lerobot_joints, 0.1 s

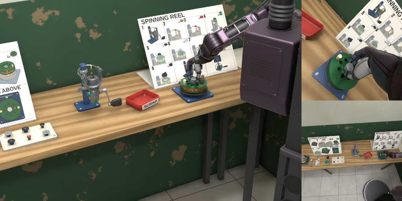R joints 88 56 -115 112 37 -61 93, 507 -228 831, 0 1 -100, 97 -25 0, 27, tips 13 19 104, 20 58 105, 5 59 105, -8 34 55, -18 33 50. Torso joints 627. Base. Camera -490 1082 1620, 60 -64 -48, -73 -68 -2
{"j1.pos": 88.2, "j2.pos": 56.1, "j3.pos": -115.0, "j4.pos": 112.4, "j5.pos": 36.9, "j6.pos": -61.1, "j7.pos": 92.6, "grip.pos": 33, "thumb_x.pos": 12.9, "thumb_y.pos": 19.5, "thumb_z.pos": 104.3, "index_x.pos": 20.1, "index_y.pos": 58.4, "index_z.pos": 105.4, "middle_x.pos": 5.3, "middle_y.pos": 58.8, "middle_z.pos": 104.9, "ring_x.pos": -8.4, "ring_y.pos": 33.5, "ring_z.pos": 55.4, "little_x.pos": -18.1, "little_y.pos": 33.1, "little_z.pos": 49.8, "t1.pos": 627.1, "forward.pos": 0.0, "left.pos": 0.0, "turn_left.pos": 0.0}

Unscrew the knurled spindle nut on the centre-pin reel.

{"j1.pos": 89.5, "j2.pos": 46.8, "j3.pos": -116.4, "j4.pos": 109.4, "j5.pos": 44.4, "j6.pos": -80.1, "j7.pos": 118.3, "grip.pos": 33, "thumb_x.pos": 12.8, "thumb_y.pos": 19.5, "thumb_z.pos": 103.8, "index_x.pos": 20.8, "index_y.pos": 58.7, "index_z.pos": 105.4, "middle_x.pos": 5.4, "middle_y.pos": 57.9, "middle_z.pos": 104.8, "ring_x.pos": -8.5, "ring_y.pos": 34.3, "ring_z.pos": 54.8, "little_x.pos": -17.4, "little_y.pos": 33.2, "little_z.pos": 49.3, "t1.pos": 625.7, "forward.pos": 0.1, "left.pos": -0.1, "turn_left.pos": 0.0}
